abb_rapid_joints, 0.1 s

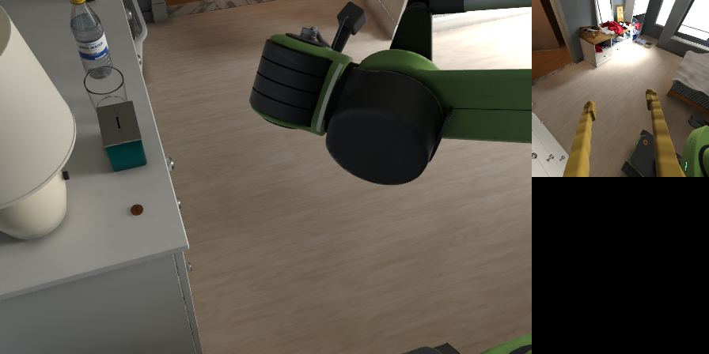R joints -47 -2 114 -54 101 -100, 504 192 1204, 43 -68 -59, -69 -67 27, 96. Torso joints 223. Camera 58 525 1722, 52 -21 -83, -31 -95 5
MoveAbsJ [-46.9,-2.1,114.4,-53.6,101.2,-100.3], vmax, fine, tool0;
g_MoveTo 96.0;
Set_torso [223.4];

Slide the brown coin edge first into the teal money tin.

MoveAbsJ [-46.7,-2.2,114.3,-53.6,101.1,-100.4], vmax, fine, tool0;
g_MoveTo 91.0;
